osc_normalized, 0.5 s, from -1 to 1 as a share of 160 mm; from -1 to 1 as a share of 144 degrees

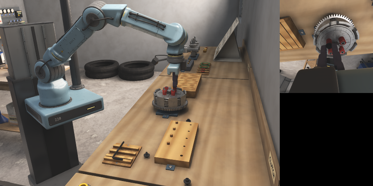R 600 323 115, -1 0 -100, 57 -82 0, 14. Base. Camera 1305 -438 460, -73 59 -35, 64 77 -5

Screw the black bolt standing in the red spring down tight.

[-0.016, -0.038, 0.002, 0.002, -0.003, 0.399, 0.62, 0.000, 0.000, 0.000]
